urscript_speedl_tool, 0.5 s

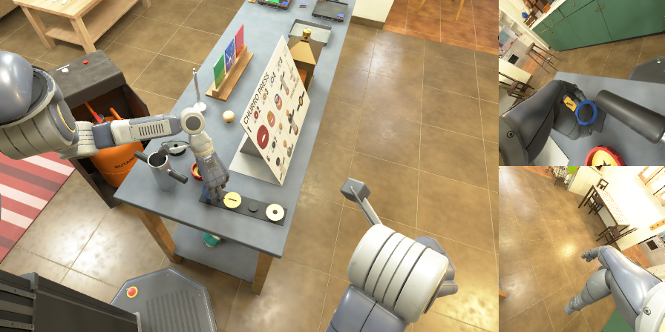R 249 489 118, 0 100 0, 95 0 32, 96, tips 15 -12 123, 24 105 124, 6 106 125, -10 40 66, -21 39 60. L -92 832 439, 0 100 0, -51 0 86, 49, tips 15 -12 124, 24 -76 125, 6 -75 125, -10 -40 61, -21 -40 56. Base. Camera 874, 3 84 54, 100 -3 0

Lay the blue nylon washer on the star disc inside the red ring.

speedl(in_tool([0.001, 0.000, 0.000, 0.00, 0.00, 0.00]), a=5) # right
rq_move(0) # right
set_thumb([0.000, 0.000, 0.000]) # right
set_index([0.000, 0.000, 0.000]) # right
set_middle([0.000, 0.000, 0.000]) # right
set_ring([0.000, 0.000, 0.000]) # right
set_little([0.000, 0.000, 0.000]) # right
speedl(in_tool([-0.015, 0.149, -0.047, 0.00, 0.00, -0.21]), a=5) # left
rq_move(165) # left
set_thumb([0.000, 0.000, 0.000]) # left
set_index([0.000, 0.000, 0.000]) # left
set_middle([0.000, 0.000, 0.000]) # left
set_ring([0.000, -0.001, -0.006]) # left
set_little([-0.001, -0.001, -0.005]) # left
set_base([0.000, 0.000, 0.000])
